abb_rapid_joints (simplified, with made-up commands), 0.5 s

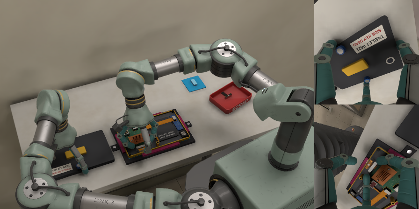R joints 101 -9 -100 68 -85 102 -128, 403 152 39, -37 7 -93, 91 -17 -38, 50, tips 0 -33 134, 29 16 134, -29 17 134. L joints 91 56 -86 92 -128 117 78, 515 368 14, 0 0 -100, 16 99 0, 142, tips 0 80 146, 71 -42 146, -72 -42 145. Torso joints 247. Base. Camera -311 568 1081, 58 -38 -72, -53 -85 1
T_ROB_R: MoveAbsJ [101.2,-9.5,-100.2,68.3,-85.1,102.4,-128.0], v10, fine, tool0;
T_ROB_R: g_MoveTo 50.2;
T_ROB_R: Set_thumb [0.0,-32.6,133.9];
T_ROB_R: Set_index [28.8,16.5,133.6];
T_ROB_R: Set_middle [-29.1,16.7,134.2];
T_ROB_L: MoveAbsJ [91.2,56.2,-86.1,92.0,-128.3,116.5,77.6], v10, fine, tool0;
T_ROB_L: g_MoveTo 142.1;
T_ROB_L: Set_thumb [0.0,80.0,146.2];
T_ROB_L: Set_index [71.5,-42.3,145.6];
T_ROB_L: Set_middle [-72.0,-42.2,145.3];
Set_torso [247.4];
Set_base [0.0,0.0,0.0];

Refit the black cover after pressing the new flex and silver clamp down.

T_ROB_R: MoveAbsJ [108.1,-9.3,-100.7,82.5,-94.0,93.8,-110.9], v150, fine, tool0;
T_ROB_R: g_MoveTo 50.4;
T_ROB_R: Set_thumb [0.0,-32.0,133.7];
T_ROB_R: Set_index [28.8,16.6,133.6];
T_ROB_R: Set_middle [-29.0,16.9,134.8];
T_ROB_L: MoveAbsJ [91.3,56.2,-86.1,91.9,-128.2,116.6,77.5], v10, fine, tool0;
T_ROB_L: g_MoveTo 133.2;
T_ROB_L: Set_thumb [0.0,74.2,148.0];
T_ROB_L: Set_index [49.5,-36.3,151.6];
T_ROB_L: Set_middle [-49.9,-36.2,151.3];
Set_base [-0.1,0.0,0.0];
